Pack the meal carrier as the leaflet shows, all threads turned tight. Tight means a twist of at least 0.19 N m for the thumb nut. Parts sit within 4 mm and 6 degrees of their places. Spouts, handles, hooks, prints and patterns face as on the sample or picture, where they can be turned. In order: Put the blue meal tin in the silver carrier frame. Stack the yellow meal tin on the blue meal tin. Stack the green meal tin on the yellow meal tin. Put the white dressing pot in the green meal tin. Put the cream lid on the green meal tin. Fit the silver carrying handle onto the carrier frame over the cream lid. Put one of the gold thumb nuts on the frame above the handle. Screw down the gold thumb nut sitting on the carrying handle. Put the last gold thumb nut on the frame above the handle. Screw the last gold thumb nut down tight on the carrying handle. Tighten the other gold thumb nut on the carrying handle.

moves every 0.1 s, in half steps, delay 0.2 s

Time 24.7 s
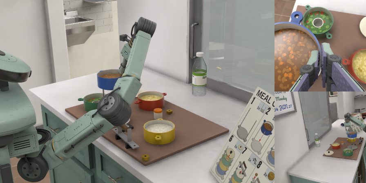C521 R483640675459582540570500572003e479648587

R501560498
R501572498
R501578498
R501576498
R501576498
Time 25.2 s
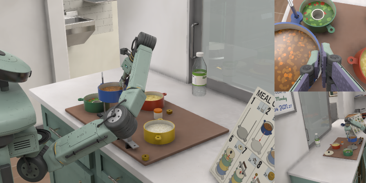C521 R483658675459582541570499572003e485659579

R501572498
R501554498
R501536498
R499526497
R501516498
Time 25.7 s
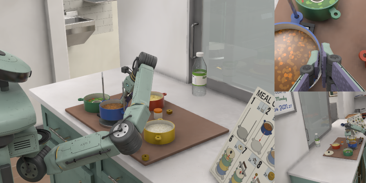C521 R483676675459582540570500572003e488669573

R501508498
hold
hold
R498502499498498499510
hold
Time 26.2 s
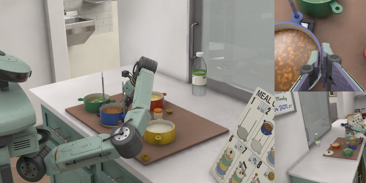C521 R483678675458581541570500572003e489671572

hold
hold
hold
hold
R500490500
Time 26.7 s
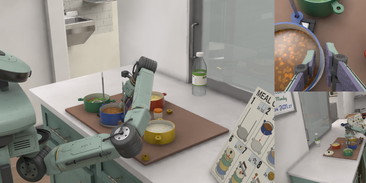C521 R483679675458582540569500572016e489671573

R500474500e494480504
R507464494500504500505e490472498
R516460485500508500500e490478492
R534468466500514500500e491490473
R556482446500522500500e488496451
